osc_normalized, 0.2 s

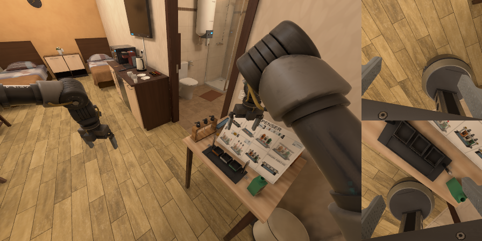R 607 -273 1124, 0 0 -100, 0 -100 0, 110. L 516 399 1057, 1 0 -100, 0 -100 0, 110. Base. Head 3 38. Camera 130 3 1524, 79 4 -61, 5 -100 0

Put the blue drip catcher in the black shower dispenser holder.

[0.001, 0.000, -0.004, 0.000, 0.000, 0.000, -1.00, 0.001, 0.001, -0.003, 0.000, 0.000, 0.000, -1.00, 0.182, 0.000, 0.006, 0.000, 0.000]
